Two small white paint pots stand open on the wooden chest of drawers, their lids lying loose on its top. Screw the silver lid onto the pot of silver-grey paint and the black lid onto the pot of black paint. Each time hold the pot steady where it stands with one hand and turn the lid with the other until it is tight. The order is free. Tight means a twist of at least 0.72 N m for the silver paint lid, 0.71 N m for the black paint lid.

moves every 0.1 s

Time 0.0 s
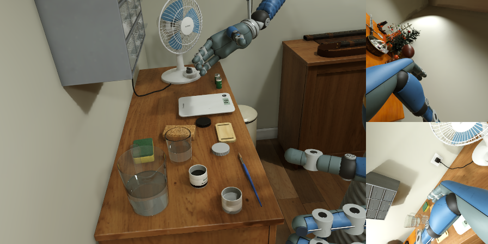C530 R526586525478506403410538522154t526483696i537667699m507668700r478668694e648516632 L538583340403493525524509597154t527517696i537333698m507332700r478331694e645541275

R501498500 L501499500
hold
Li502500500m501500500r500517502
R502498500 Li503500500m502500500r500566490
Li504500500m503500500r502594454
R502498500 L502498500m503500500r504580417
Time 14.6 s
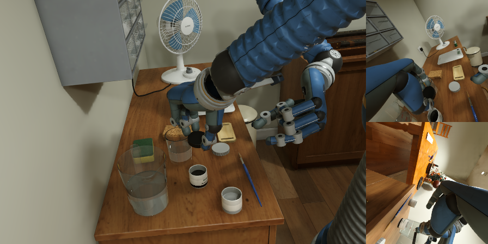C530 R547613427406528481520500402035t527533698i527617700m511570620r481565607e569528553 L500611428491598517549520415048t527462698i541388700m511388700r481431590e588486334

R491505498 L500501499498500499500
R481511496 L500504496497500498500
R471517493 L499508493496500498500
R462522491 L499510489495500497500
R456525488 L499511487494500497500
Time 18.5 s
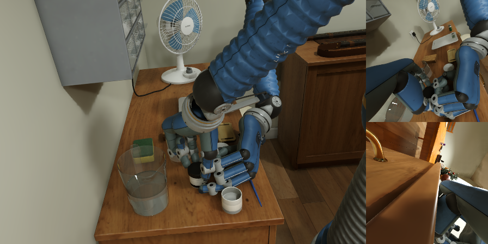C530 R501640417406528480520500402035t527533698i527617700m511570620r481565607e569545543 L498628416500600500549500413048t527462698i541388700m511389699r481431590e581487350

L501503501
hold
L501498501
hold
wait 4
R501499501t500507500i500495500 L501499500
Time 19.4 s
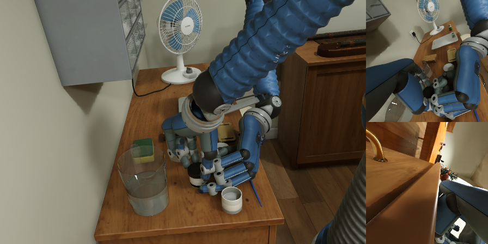C530 R501640417406528480520500402035t527533698i527617700m511570620r481565607e569545543 L498628416500600500549500413048t527462698i541388700m510389699r481431590e581487350

R500499501t500513500i501489500
Rt500513500i501489500
Rt500502500i501488500 L502499501500502500500
Rt500504499i500495499m500500499r500500499 L502499501500517500500
Rt501513497i501487497m500500495r500500496 L502499501500533500500
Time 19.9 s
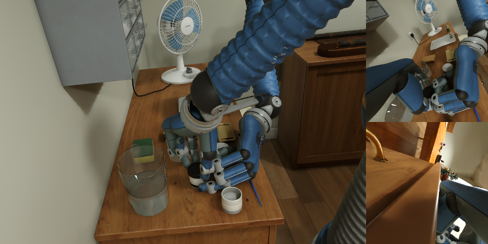C530 R501640417406528481520500402025t526539698i527610701m511570619r481565606e569545543 L498628417500600500542500409048t527462698i541388700m510389699r481431590e581488349

Rt502524494i503481494m500499495r500500495 L501500500500546500500
Rt502525494i503478494m500499495r500500495 L501500500500552500500
Rt502526494i503476494m500500495r500500495 L502500500500552500500
Rm500500495r500501495 L502499501500549500500
Ri504476494m500500495r500501495 L503499501500537500500t499488498
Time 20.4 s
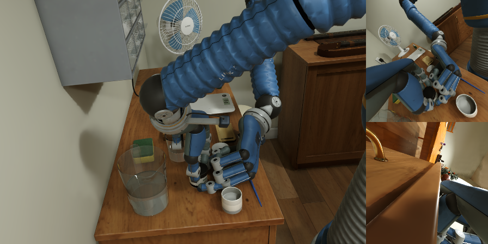C530 R501641418406528481520500402023t526541698i527610700m511570611r481565598e569545543 L498628416499600501474501403048t527462698i541388700m510389699r481431590e574507357

Rm500500495r500501496 L503499501499522499500
Rm500500495r500501496
R501499500m500500495r500501496
L502499501499500500500
Rm500501497r500502497 L502499501
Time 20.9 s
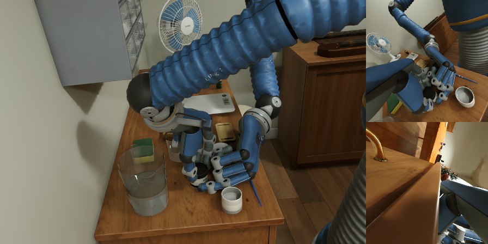C530 R501641417406528481520500402023t526541698i528610700m511570604r481567592e569545543 L498629416500600500462500408048t525462698i541388700m510389699r481431590e572514363

hold
Rm500502498
Lt501492499i500504499m500503499
L503500501t500498500i500501500m500501500
L504501501t500501500i500499500m500499500
L504500501t500502500i500497500m500497500
L503499501500496500500t500503500i500496500m500496500
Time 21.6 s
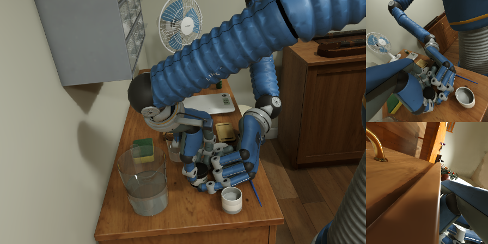C530 R501641417406528481520500402024t526541698i528610700m511572601r481569590e569546543 L498629417500600500462500407052t525465698i541387700m510388699r481431590e572513363

L502499501500483500500t500503500i500496500m500496500
L502498500500469500500
L502498500501456500500e516462467
L502497499501448501500t501501500
L502496500501444501500t501500500r500502506
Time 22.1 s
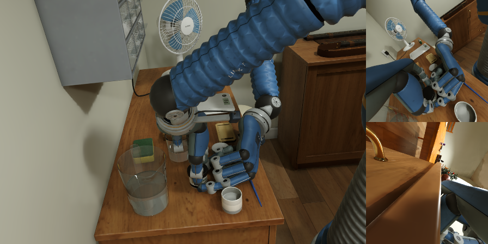C530 R501641417406528480520500402024t526541698i528610700m511572601r481569590e569546543 L498630417501600499502499400059t525468698i541383700m510384699r481431590e576500354

L502496500501443501500m500499500r500502508
L502496500501455501500r501502508
R501499501 L502496499501472501500r501502508
Li500499500m501500500r501502507
Lr500501506
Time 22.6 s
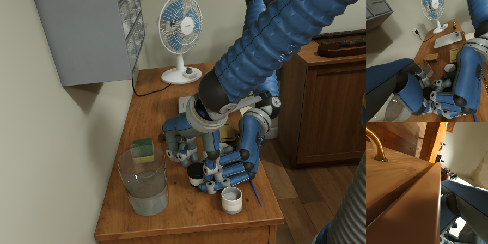C530 R501641417406528480520500402024t526541698i528610700m511572601r481569590e569546543 L499629417500600500556500417059t526468698i541383700m511383699r482435602e582486349

Lt501500500
Lr500500502
L501499501t501493500i500506500m500505500
L501501501t500487500i500512500m500511500r500500501
L501503501i500512500m500511500
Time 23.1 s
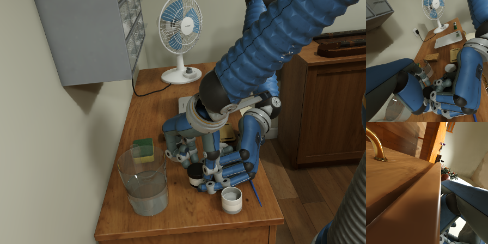C530 R501641417406528480520500402024t526541698i528610700m511572601r481569590e569546543 L498629417500600501555500417050t527463698i542388700m511386700r482435606e582487349

Lt500499500i501500500m500501500
Rt503525494 L501503500499505500500t500492498i500501499m499502498r500500498
L501503500499522500500t501485496i499503498m499505497r500500495
L501502501500539500500t501481495i499507498m499508497
L501501500500552500500t501482496r500500495e479556514
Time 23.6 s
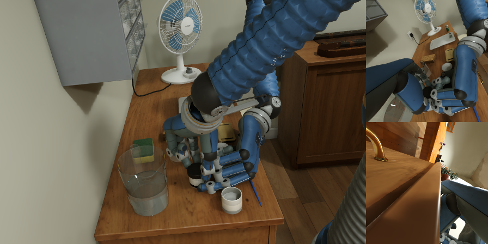C530 R501641417406528481520500402024t526541698i528610700m511572601r481569590e569546543 L498629417500600500540500408048t527462698i542389699m510388699r482435602e580491349

L501501500500556500500r500500495
L501501500500554500500t500483497i499506499
L502501501500550500500r500499496
L503501501500537500500r500499496
L503501502500522499500
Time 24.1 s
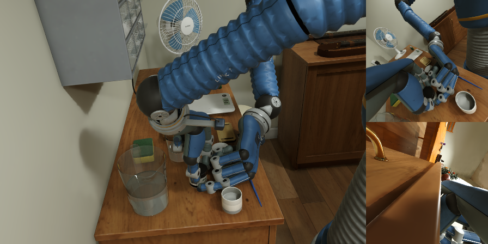C530 R501641418406528481520500402024t526541698i528610700m511572601r481569590e569546543 L498629416499600501469500405048t528462698i542389699m510388699r482434595e573511360

Lt499483497r500499496
hold
Lr500498497
L503501502
L503500502t499490498i499504499m500504499
L502499502500500500500t500498500i500501500m500501500r500501501
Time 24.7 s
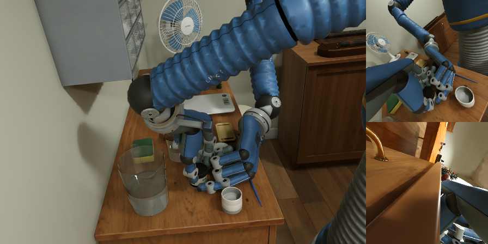C530 R501641418406528481520500402024t526541698i528610700m511572601r481569590e569546543 L498629416500600500462500408048t528462698i542389699m510388699r482432591e572514363

L502498502t500501500i500499500m500499500
L501497501t500502500i500497500m500497500
L502497501500495500500t500503500i500496500m500496500
L501497501500481500500t500503500i500496500m500496500
L502497501500467500500m500499500
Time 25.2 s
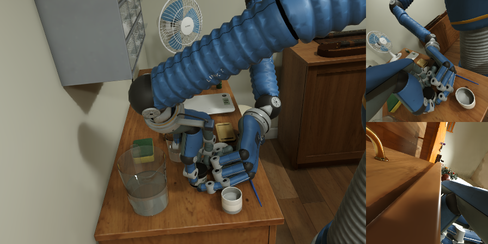C530 R501641418406528481520500402024t526541698i528610700m511572601r481569590e569546543 L498629417500600499467500406056t528467698i542385700m510383699r482433592e572512362

L502497500501455501500
L503497500501448501500t500501500i500499500r500501504
L502496500501444501500t499501500r500502509e519454476
L502496500501443501500i500499500m501499500r500501509e516456490
L502496500501456501500t499500500r500501508
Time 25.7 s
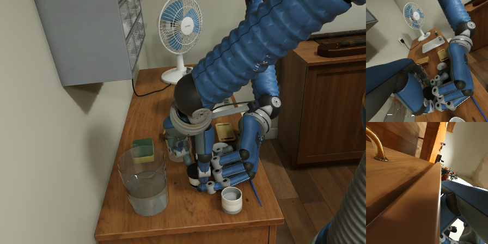C530 R501641417406527481520500402024t526541698i528610700m511572601r481569590e569546543 L498630417501600499527499404058t528468698i542383700m510384699r482435598e579492350

Lr500500506
L502498499500490501500
L501498499r500500503
hold
hold
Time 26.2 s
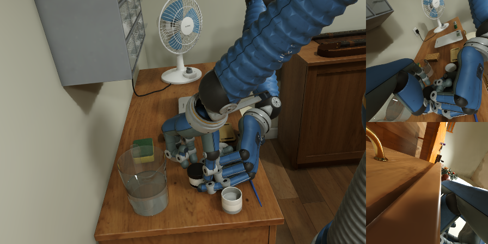C530 R501641417406528480520500402024t526541698i528610700m511572601r481569590e569546543 L498629416500600500556500417059t527468698i542383700m511383699r482435606e581487349

L501500501t499492500i500506500m500506501
L501502502t499487500i500511500m500511501
Lt500488500i500511500m500512500
L502502501500503500500t500497499i499500500m500501499
L502503501500518500500t501489497i499501499m500502498r500500497
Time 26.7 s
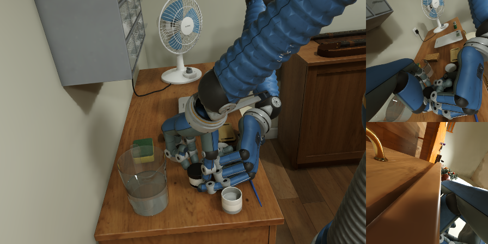C530 R501641417406528480520500402024t526541698i528610700m511572601r481569590e569546543 L498629417500600500555500416050t526465699i542389700m511389701r482435606e581487350

L502503501500536500500t501482496i499504498m499505497r500500495
L501501501500550500500t502481496i499507498m499507497
L501501500500556500500r500500495
L501501500501554500500t501482496r500500495
L502501501501551499500
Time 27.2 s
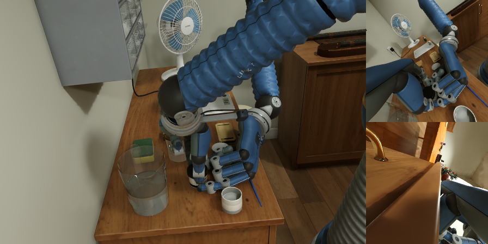C530 R501641418406528481520500402024t526541698i528610700m511572601r481569590e569546543 L498630417500600500497500400049t528463698i541388699m510388699r482435599e575503353

L503501501500540499500r500499496
L503501502500525499500t499483497r500499496
L503500502499511500500
Rt504525494i503476494 Lr500499496
hold
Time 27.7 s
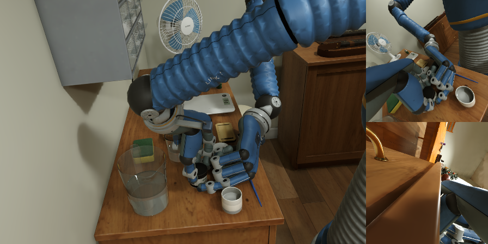C530 R501641418406528481520500402024t526541698i527610700m511572601r481569590e569546543 L498630416500600500462500407049t527463698i541388699m510388699r482434593e572515362

L503500501r500498497
Lt499487497i500505499m500505499r500499499
L503499501t500496500i500502500m500502500r500500501
L502498501t500501500i500499500m500499500r500501502
L502497501t500502500i500498500m500498500
L502497501500498500500t500503500i500496500m500496500
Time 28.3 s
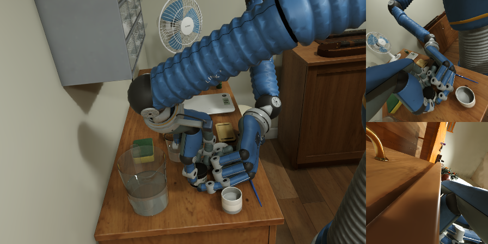C530 R501641418406528481520500402024t526541698i527610700m511572601r481569590e569545543 L498629417500600500462500407053t527465698i542386699m510386699r482433592e572514363

L502497501500486500500
L502498501500472500500i500499500e508478479
L502497500500458500500
L502497500501449501500t500501500r500501501
L502496500501444501500
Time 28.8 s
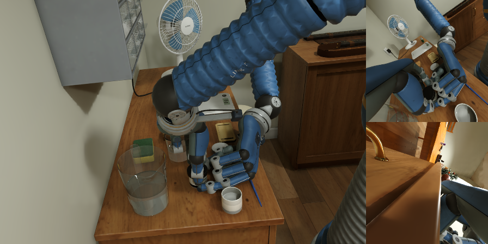C530 R501641418406528481520500402024t526541698i527610700m511572601r481569590e569545543 L498630417501600499507499400058t527468698i542384699m510384699r482434593e575502354

L502496500501443501500i500499500r500501504
L502496500501452501500
L502496499501469501500r500501504
Lr500501506
Lm501499500r500501507
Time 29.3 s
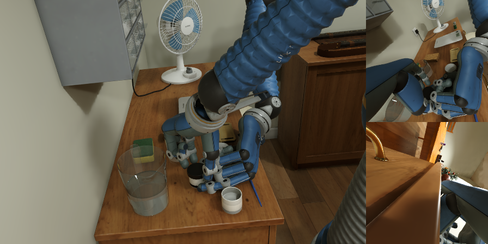C530 R501641417406527480520500402024t526541698i527610700m511572601r481569590e569546543 L498629417500600500556500417058t527468698i542384699m510384699r482436600e581487349

Lt499500500i500499500r500500507
hold
L501499501t499495500i500504500m500504500r500500503
L501501501t500487500i500511500m500512500
L501503501t500487500i500511500r500500501
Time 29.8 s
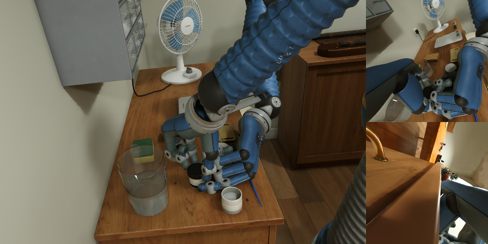C530 R501641417406528480520500402024t527541698i527610700m511572601r481569590e569545543 L498629417500600500555500417050t526464699i542389700m511388700r482436606e581488348

Lt500501499i500507500m500499500
L502503501500503500500t501490497i499501499m500502498r500499498
L502503501500518500500t502480495i499505498m499507497r500500495e490524504
L501502501500536500500t502472494i499508497m499511497
L501501501500550500500t502474495i499510498r500500495
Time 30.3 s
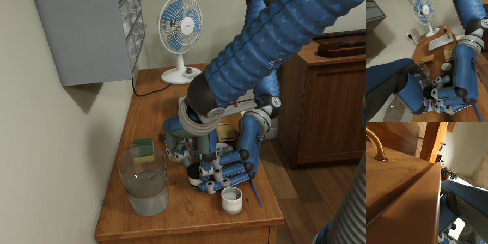C530 R501641418406528481520500402024t527541698i527610700m511572601r481569590e569546543 L498630417500600500536500407048t527463698i542390699m511389699r482436602e580491349

L501501501500556500500r500500495
L502502501500554500500
L502502501500551500500r500499496
L503502501500540500500r500499496
L503501501499525499500
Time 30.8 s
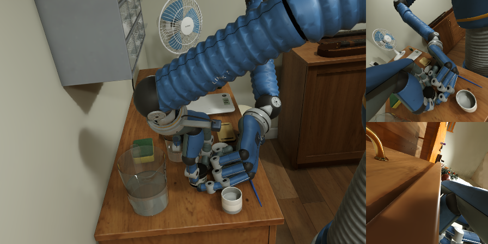C530 R501641418406528481520500402024t527541698i527610700m511572601r481569590e569545543 L498630417500600501467501406048t528462698i542389700m511389699r482434595e573512359

Lt500476495r500499496
hold
Lt499476494r500498497
L503501501500500500500
Lr499498498
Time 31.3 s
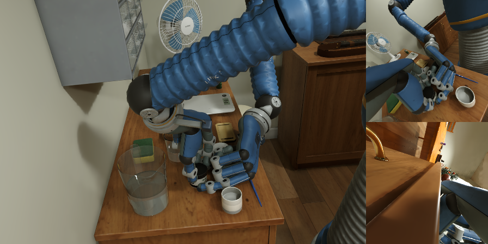C530 R501641418406528481520500402024t527541698i527610700m511572601r481569590e569545543 L498630417500600500462500407048t527462698i542389700m511389699r482432591e571515363

hold
Lt500482496i499508498m500508497r500499500
L502500502t500494499i500503499m500503499r501501501
L502499502t500501500i500499500m500499500
L502498501t500502500i500498500m500498500
L502498501500498500500t500502500i500496500m500496500
L501498501500486500500t500503500i500495500m500496500
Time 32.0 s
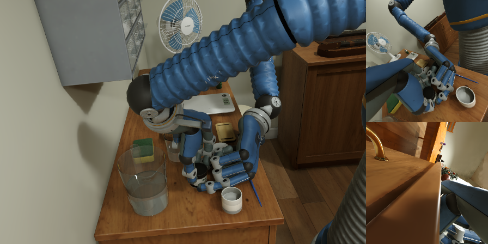C530 R501641418406528481520500402024t527541698i527610700m511572601r481569590e569545543 L498630417500600500462500407052t527465698i542387700m511387699r482432591e571515363

L501498501500473500500t499504500r500502507
L502497500500460501500m500498500r500503510
L502496500500452501500t499501500r500503510
L503496500501447501500t500499500r500501508
L502496501501444501500r500500506
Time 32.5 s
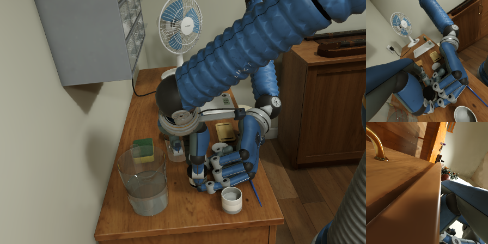C530 R501641418406527481520500402024t527541698i527610700m511572601r481569590e569545543 L497630417501600499513498401060t526469698i542383699m511383699r482436602e577499351

L502496500501450501500
L502496500501466501500
L502497499501483501500
hold
hold
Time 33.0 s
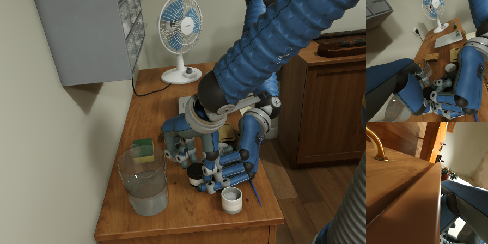C530 R501641417406528480520500402024t527541698i527610700m511572601r481569590e569546543 L498630417500600500556500417059t527468698i542383699m511383699r482435606e581488348

Lr500500501
Lt500497500i500502500m500502500
L501499501t500488500i500510500m500511500
L501501501t500488500i500511500m500512500
L501502501t500501500i500512500m500512500
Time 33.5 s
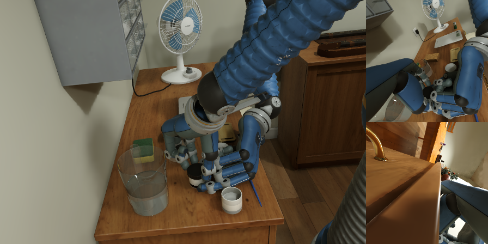C530 R501641417406528480520500402024t527541698i527610700m511572601r481569590e569545543 L498630417500600500555500417050t527464699i542389700m511389700r482435607e581488348

Lt500492498i499501499m500502498r500500499
L501503501499508500500t501482496i499503498m500505497r500500495
L502502500499519500500t502471493i498506497m500507496e490524504
L501501501500528500500i499509498m500509497r500500495
L501501501500533500500t501474494m500510497r500500495
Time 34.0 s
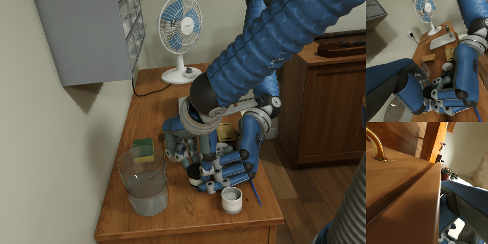C530 R501641417406528481520500402024t527541698i527610700m511572601r481569590e569545543 L498630417500600500542500409048t527463698i542390699m511389699r482435602e580492348

L501501501500534500500
L502501501500534500500r500499495
L502501501500526500500r500499496
Lr500499496
Lr500499496
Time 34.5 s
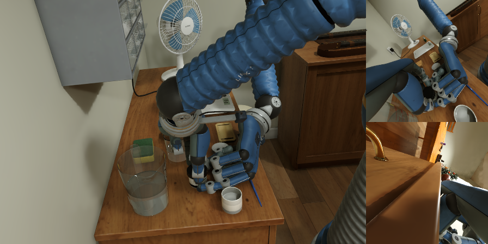C530 R501641418406528481520500402024t527541698i527610700m511572601r481569590e569545543 L497630417500600500502500400048t527463698i542389699m511389699r482434595e576503351

hold
Lr499498497
hold
Rt501515497i502485497
Rt500503500i500497500
Rt500499500i500501500
Rt501498500i500502500
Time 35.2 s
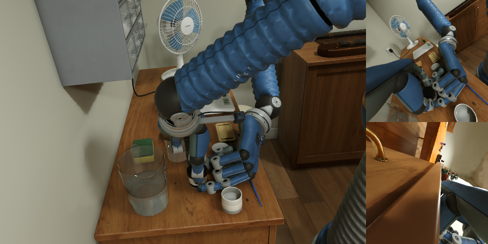C530 R501641417406528481520500402026t526539699i527611700m511572601r481569590e569546543 L497630417500600500502500400048t527463698i542389699m511389699r481432590e576503351

Rt501497500i500504500
Rt501497500
Ri500503500
Rt501498499i499502499
Ri499502499
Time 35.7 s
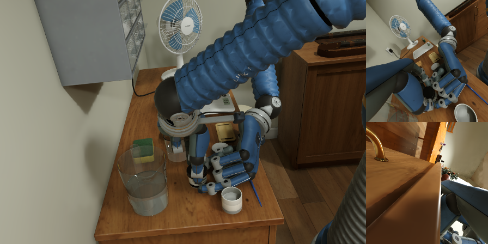C530 R501641417406528480520500402031t526536698i527615700m511572601r481569590e569546543 L497630417500600500501500400048t527463698i542389699m511389699r481432590e576503351

Rt501498500
R500498500t501499500i500499500m500498509r500497508
R498498500t501502500i501497500m500498518r500496516
R497498500t501508499i501492499m500499512r500497511
R497498500t501513498i501488498m500501500r500501500
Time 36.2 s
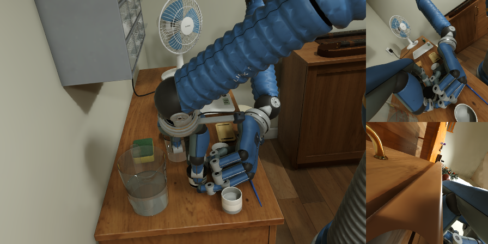C530 R500641417406528481520500402028t526537698i527613699m511570616r481564603e569546543 L497630417500600500501500400048t527463698i542389699m511389699r481432590e576503351

Rm500500495r500500495
Rt500505500i500496500m500500495r500500495
Rt500500501i500502500m500500495r500501496
hold
Ri500501500m500500501r500501501 Lt501479496i499508498m500510497r500499500
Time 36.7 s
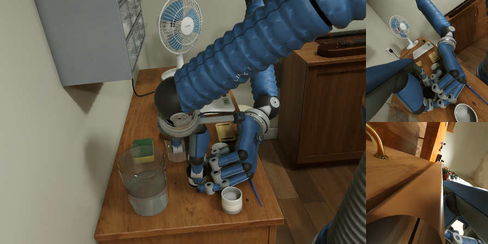C530 R500641417406528481520500402027t526538698i527612699m511570607r481566596e569546543 L497630417500600500501500400048t526463698i542390699m511389699r481432590e576503351

Rt501508498i501494499 L502500501t500491499i499504500m500504499
Rt502516496i502486497m500500502r500500501 L502498501t500501500i500499500m500499500r500501500
Rt502523494i503479495m500501497r500501497 L502497501t500502500i500498500m500498500r500501500
Rt502521495m500500495r500501496 L502497501500499500500t500502500i500497500m500497500
Rt502521495i503479496m500500495r500501496 L502497501500487500500t500503500i500496500m500496500
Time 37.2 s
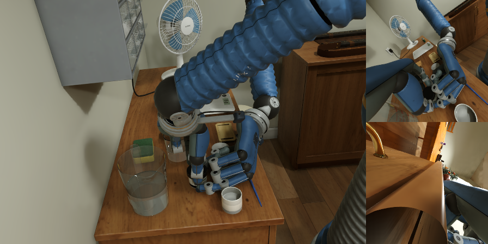C530 R499641417406528480520500402023t526542697i527610699m511571606r481567594e569546543 L497630417500600500502500400054t526466698i542387699m511386699r481432590e576503351

Rm500501496r500501496 L502497501500472500500
Rm500501497r500501497 L502498501500458500500e511468494
Ri503479495 L502497501500452500500
L502498500500462501500
L502500500500477501500
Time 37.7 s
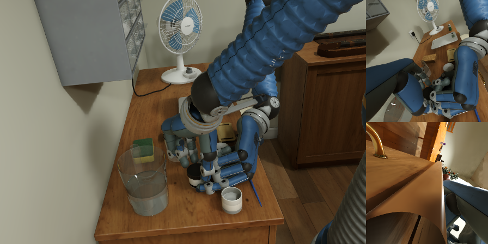C530 R500641417406528480520500402023t526542697i527610699m511571602r481568591e569546543 L498630417500600500552500414059t526468698i542384699m511383699r481432590e580490349

Lr500500501
Li500499500r500502507
Lr500502508
hold
L502498501
